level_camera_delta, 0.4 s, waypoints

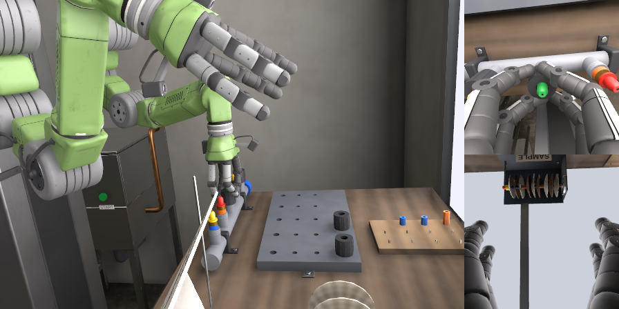R 43 41 433, 80 57 -17, 20 0 98, 126, tips 18 -74 147, 18 74 147, -18 74 147, -18 -74 147. L -47 337 886, -1 100 0, -31 0 -95, 2, tips 24 2 141, 18 -16 146, -18 2 141, -18 14 146. Base. Camera 409, -3 26 97, 99 10 0

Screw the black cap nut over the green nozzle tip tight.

R500500499i500500500m500500500 L503495499500502499541t494528505i500486500m500464506r500514501 B500500500
